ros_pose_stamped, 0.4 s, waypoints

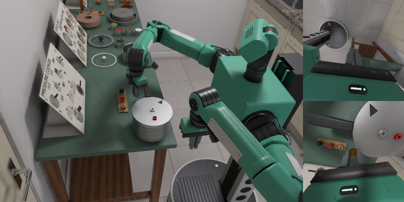R 513 -168 1027, 0 -1 -100, -40 92 0, 22. L 354 250 1143, -1 0 -100, 100 4 -1, 5. Camera 622 800 1874, -14 -72 -68, -99 14 6
right_pose: {position: {x: 0.5127, y: -0.1682, z: 1.0268}, orientation: {x: 0.205, y: -0.979, z: 0.003, w: 0.003}}
right_gripper: {position: 0.0224}
left_pose: {position: {x: 0.3535, y: 0.2498, z: 1.1427}, orientation: {x: -0.692, y: -0.722, z: 0.003, w: 0.003}}
left_gripper: {position: 0.0046}

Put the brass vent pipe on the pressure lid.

right_pose: {position: {x: 0.4844, y: -0.1371, z: 1.0469}, orientation: {x: 0.530, y: -0.848, z: -0.002, w: 0.005}}
right_gripper: {position: 0.0181}
left_pose: {position: {x: 0.3538, y: 0.2498, z: 1.1426}, orientation: {x: -0.692, y: -0.722, z: 0.003, w: 0.003}}
left_gripper: {position: 0.0073}
